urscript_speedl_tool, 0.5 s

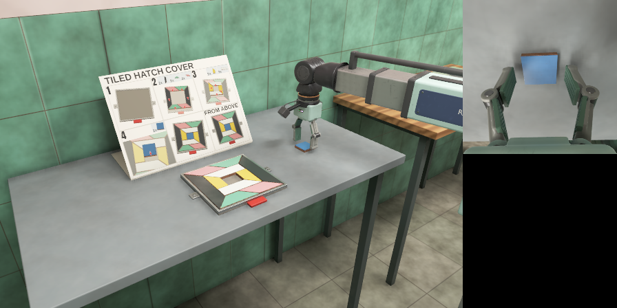R 222 519 1058, 0 100 0, -54 0 84, 64. Base. Camera 1384, -1 47 88, 100 3 0

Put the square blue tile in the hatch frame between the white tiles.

speedl(in_tool([0.000, 0.001, 0.007, 0.00, 0.00, -0.01]), a=5)
rq_move(84)
set_base([0.000, 0.000, 0.000])
